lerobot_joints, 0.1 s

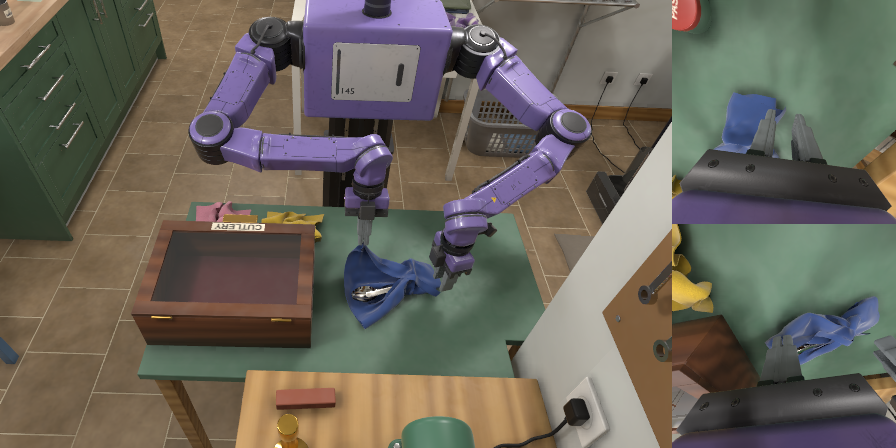R joints 72 27 93 114 -86 -110 123, 426 -17 102, 25 0 -97, 0 100 0, 2. L joints 71 41 95 95 -73 -101 11, 513 165 62, 0 0 -100, 96 27 0, 25. Torso joints 834. Base. Camera 1150 -117 931, -68 3 -73, 0 100 4
{"right_j1.pos": 71.6, "right_j2.pos": 26.8, "right_j3.pos": 92.6, "right_j4.pos": 114.3, "right_j5.pos": -85.9, "right_j6.pos": -110.3, "right_j7.pos": 122.6, "right_grip.pos": 2, "left_j1.pos": 70.8, "left_j2.pos": 41.4, "left_j3.pos": 95.4, "left_j4.pos": 95.1, "left_j5.pos": -73.4, "left_j6.pos": -101.3, "left_j7.pos": 10.8, "left_grip.pos": 27, "t1.pos": 833.7, "forward.pos": 0.0, "left.pos": 0.0, "turn_left.pos": 0.0}

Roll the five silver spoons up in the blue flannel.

{"right_j1.pos": 71.7, "right_j2.pos": 26.8, "right_j3.pos": 92.6, "right_j4.pos": 114.3, "right_j5.pos": -85.7, "right_j6.pos": -110.4, "right_j7.pos": 122.7, "right_grip.pos": 0, "left_j1.pos": 68.0, "left_j2.pos": 40.6, "left_j3.pos": 96.0, "left_j4.pos": 93.5, "left_j5.pos": -76.4, "left_j6.pos": -99.6, "left_j7.pos": 1.3, "left_grip.pos": 27, "t1.pos": 832.6, "forward.pos": 0.0, "left.pos": 0.0, "turn_left.pos": 0.0}
